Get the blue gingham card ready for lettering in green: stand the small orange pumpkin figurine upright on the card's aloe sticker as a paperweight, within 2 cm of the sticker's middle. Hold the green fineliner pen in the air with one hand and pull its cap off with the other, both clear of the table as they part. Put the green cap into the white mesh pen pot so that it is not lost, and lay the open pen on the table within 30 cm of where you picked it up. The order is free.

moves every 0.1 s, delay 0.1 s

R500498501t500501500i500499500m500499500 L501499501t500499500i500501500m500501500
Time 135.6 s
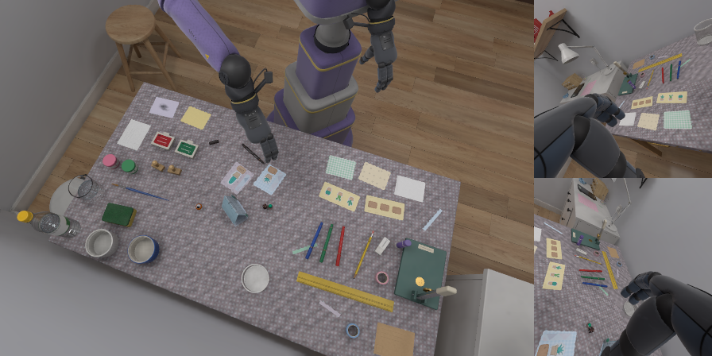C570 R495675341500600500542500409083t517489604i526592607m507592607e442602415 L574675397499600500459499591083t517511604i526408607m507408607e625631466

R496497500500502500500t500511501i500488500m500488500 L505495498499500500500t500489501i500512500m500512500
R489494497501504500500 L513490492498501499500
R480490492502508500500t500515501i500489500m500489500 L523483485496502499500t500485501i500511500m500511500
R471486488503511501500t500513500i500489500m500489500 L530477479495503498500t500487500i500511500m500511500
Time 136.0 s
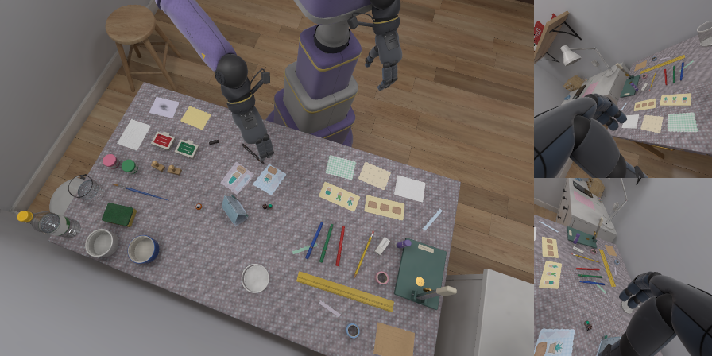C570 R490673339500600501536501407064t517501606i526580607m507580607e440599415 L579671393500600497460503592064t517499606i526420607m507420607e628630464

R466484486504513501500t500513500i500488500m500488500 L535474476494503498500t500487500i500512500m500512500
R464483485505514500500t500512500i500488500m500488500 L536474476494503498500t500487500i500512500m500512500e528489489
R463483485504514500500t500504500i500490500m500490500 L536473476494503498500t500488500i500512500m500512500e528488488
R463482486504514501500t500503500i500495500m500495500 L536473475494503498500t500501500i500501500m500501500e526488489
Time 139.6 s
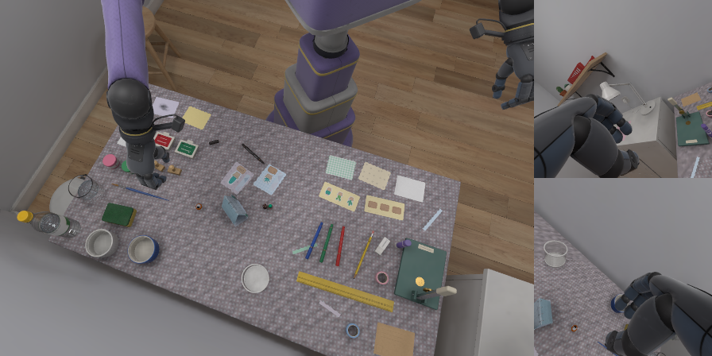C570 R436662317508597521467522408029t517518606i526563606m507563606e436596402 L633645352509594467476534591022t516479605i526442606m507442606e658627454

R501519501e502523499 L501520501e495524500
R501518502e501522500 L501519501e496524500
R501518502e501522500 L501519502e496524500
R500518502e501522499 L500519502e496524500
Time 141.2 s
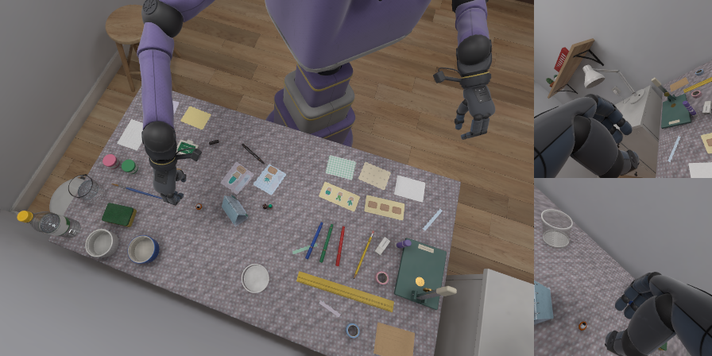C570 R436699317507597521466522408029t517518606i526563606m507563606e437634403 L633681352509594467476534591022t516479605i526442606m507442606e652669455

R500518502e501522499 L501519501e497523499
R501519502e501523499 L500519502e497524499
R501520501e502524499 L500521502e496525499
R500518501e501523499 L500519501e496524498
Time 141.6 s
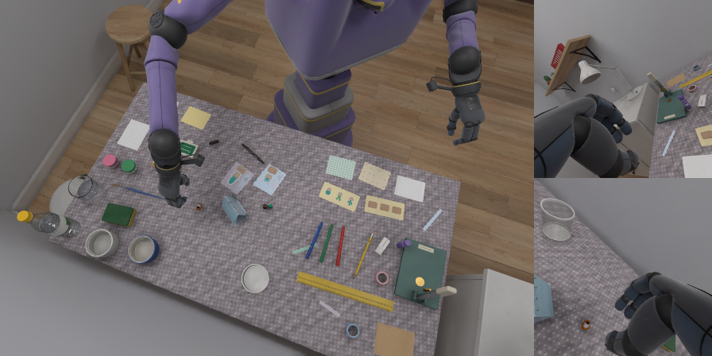C570 R436708317507597521466522409029t517518606i526563606m507563606e438644403 L633690352509594467476535591022t516479605i526442606m507442606e650679456

R500518501e502523499 L501520501e496524498
R501518502e501523499 L501519502500500500500e496524498
R501519502e502524499 L501519502e495525498
R500519502e502524499 L500519501e495525498
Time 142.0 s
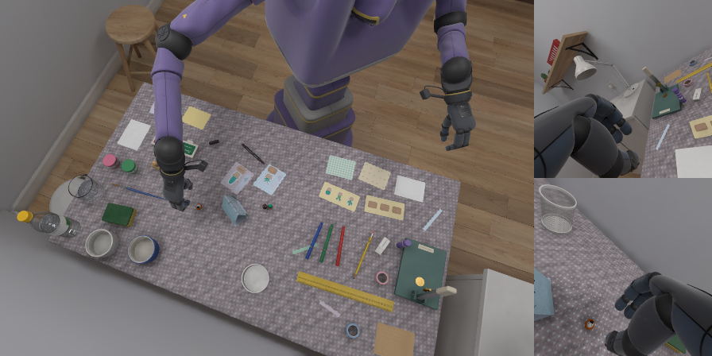C570 R436716317507597521466522408029t517518606i526563606m507563606e438654403 L633699352509594467476534591022t516479605i526442606m507442606e649690455

R500517502e502524500 L500517501e495525498
R501513501e501522500 L501513502e495524497
R501508501e501518500 L501509502e495518498
R500504501e502512500 L500505501e494511498
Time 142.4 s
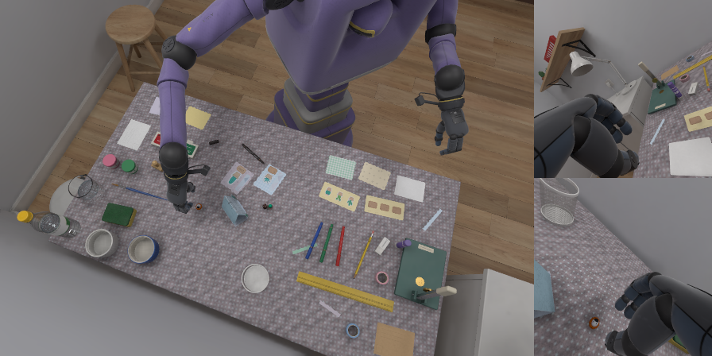C570 R436724317507597521466522408029t517518606i526563606m507563606e438663404 L633706352509594467476534591022t516479605i526442606m507442606e647700455

Re502506499 Le494504499
R500499502 L500500502
hold
hold
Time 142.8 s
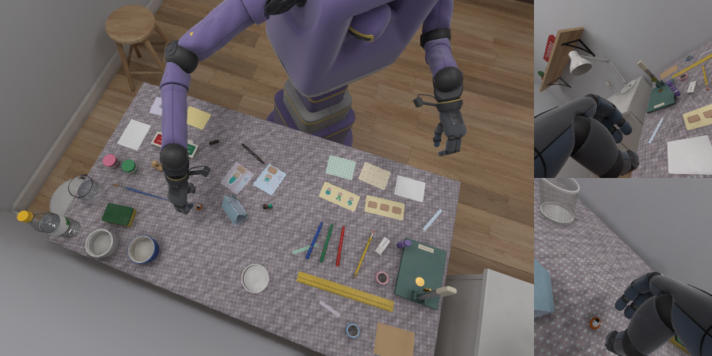C570 R436724317507597521466522408029t517518606i526563606m507563606e439665404 L633707352509594467476535591022t516479605i526442606m507442606e645701455

hold
hold
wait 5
R501508501
R501518500
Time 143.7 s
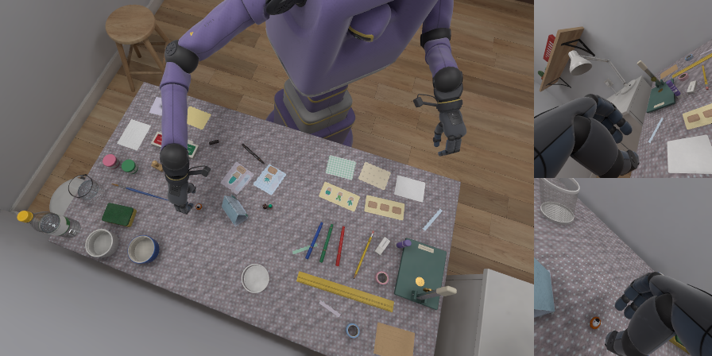C570 R436726317507597521466522409029t517518606i526563606m507563606e439665404 L633707352509594467476535591022t516479605i526442606m507442606e645701455

R501526500
R500528499
R501524500
R501516500
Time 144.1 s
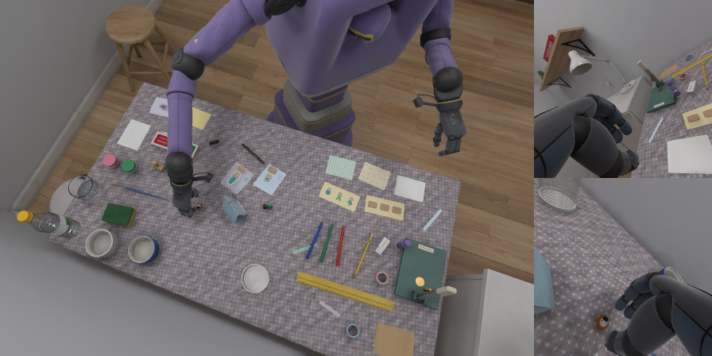C570 R436738316508597521466523409029t517518606i526563606m507563606e443671401 L633707352509594467476534591022t516479605i526442606m507442606e645701455

R501508501
hold
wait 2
R500500501500501499500
R501502501
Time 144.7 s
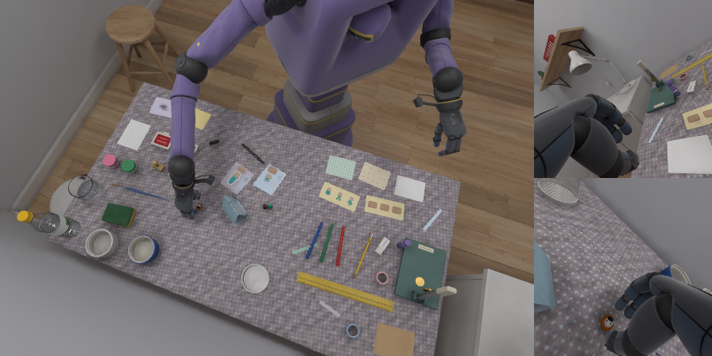C570 R436740316508597521466522409029t517518606i526563606m507563606e444672400 L633707352509594467476535591022t516479605i526442606m507442606e645701455

R502504501
R502504501
R502503501
R501503501
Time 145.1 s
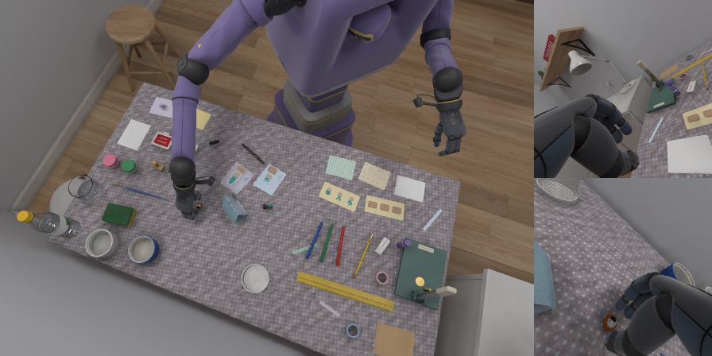C570 R437742316509597521466523409029t517518606i526563606m507563606e445673400 L633707352509594467476534591022t516479605i526442606m507442606e645701455

R501503501
R501503501
R501503502
R501502502
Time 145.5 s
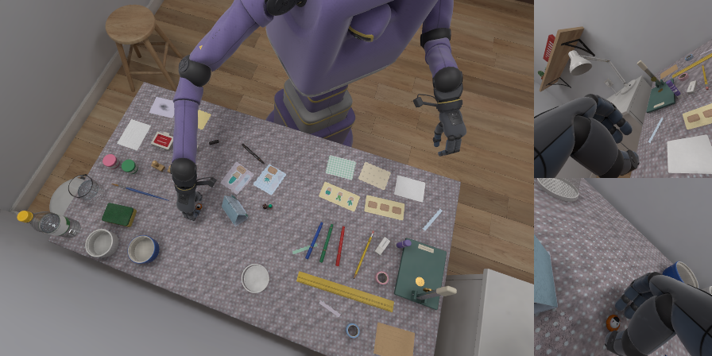C570 R437745316509597521466523409029t517518606i526563606m507563606e446674400 L633707352509594467476534591022t516479605i526442606m507442606e645701455

R501501501
R501501501
R501501501
R500501501
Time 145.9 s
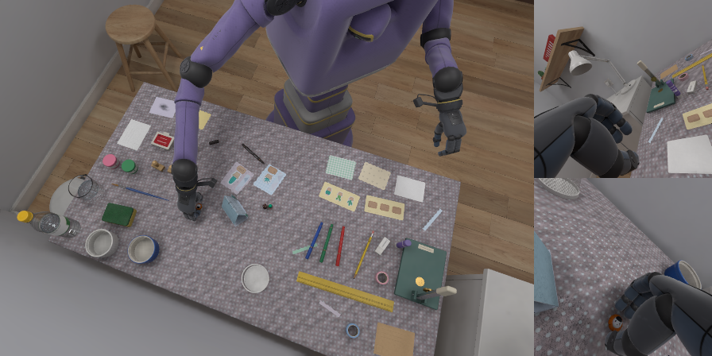C570 R437746316509597521466523409029t517518606i526563606m507563606e447675399 L633707352509594467476534591022t516479605i526442606m507442606e645701455

R500501501
R501501502
R501501501
R500501501
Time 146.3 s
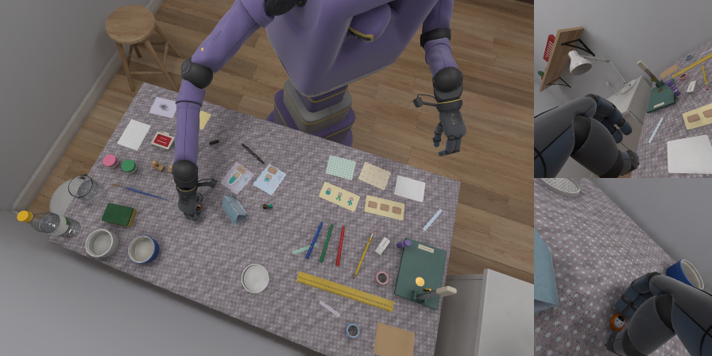C570 R437747316509597521466523409029t517518606i526563606m507563606e447675399 L633707352509594467476535591022t516479605i526442606m507442606e645701455

R500498502
Ri500502501m500502501
hold
hold
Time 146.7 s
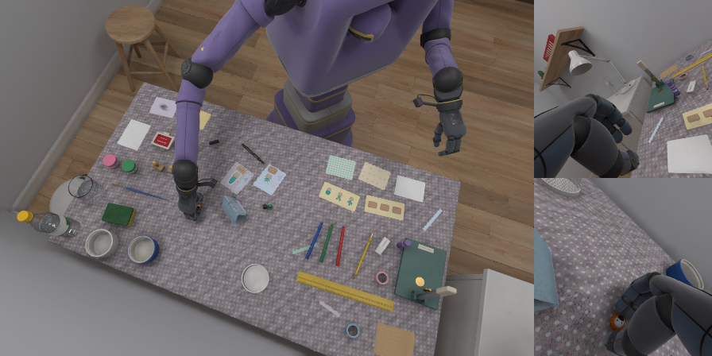C570 R437747316509597521466523409029t517518606i526562606m507562606e447675399 L633707352509594467476534591022t516479605i526442606m507442606e645701455

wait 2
R501499501
R501500500499499501500t500505500i500495500m500496500
Rm500495500
Rt500505500i500495500m500495500
Rt500505500i500495500m500495500
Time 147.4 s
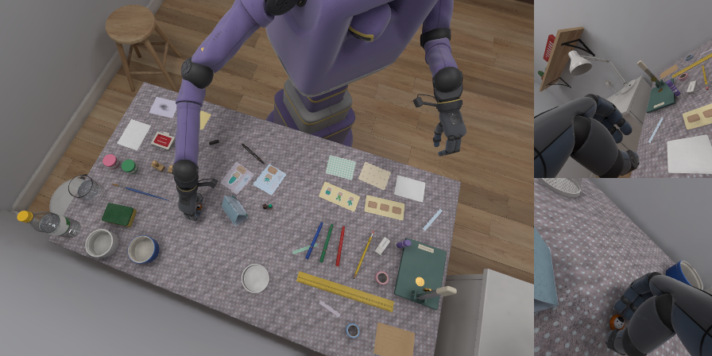C570 R437747316507598520466522408021t517522606i526559606m507559606e447676399 L633707352509594467476534591022t516479605i526442606m507442606e645701455

R501499502i500495500m500495500
Rt500504500i500495500m500495500
Rt500502500i500495500m500500501
Rt500499500i500495500m500501500
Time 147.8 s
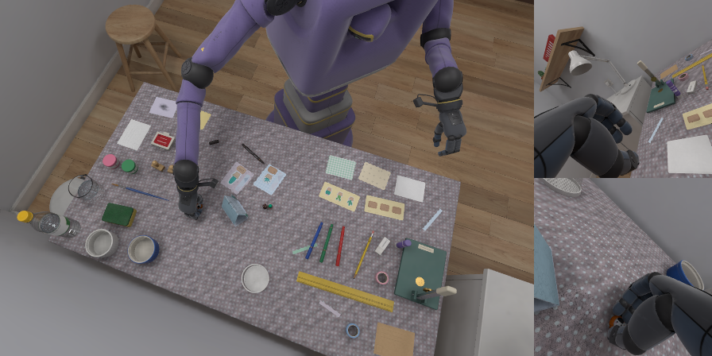C570 R437747316508598520466522408013t517525606i526553607m507554607e447676399 L633707352509594467476535591022t516479605i526442606m507442606e645701455

Ri500494500
hold
hold
Ri500494500
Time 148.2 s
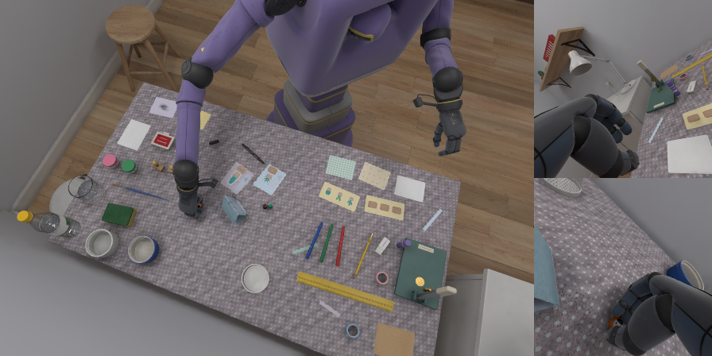C570 R437747316508598521466522408014t517523606i526552607m507552607e447676399 L633707352509594467476534591022t516479605i526442606m507442606e645701455

hold
Rt500502500i500498500m500501500
Rt500511497i500494497m500496498
Rt501519494i500488494m500493497
Rt502524491i500485492m500491496
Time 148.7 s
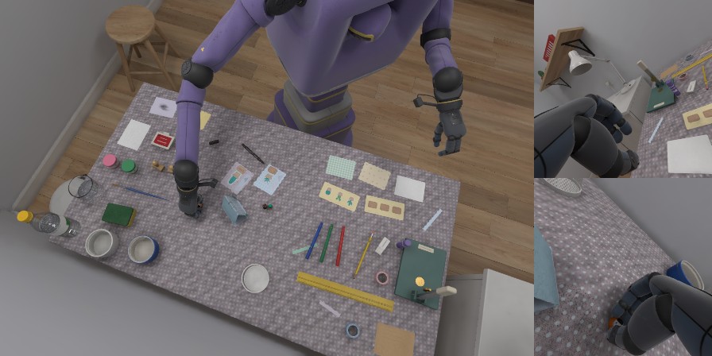C570 R437747316508598520466522408007t517527605i526550606m507550606e447676399 L633707352509594467476535591022t516479605i526442606m507442606e645701455

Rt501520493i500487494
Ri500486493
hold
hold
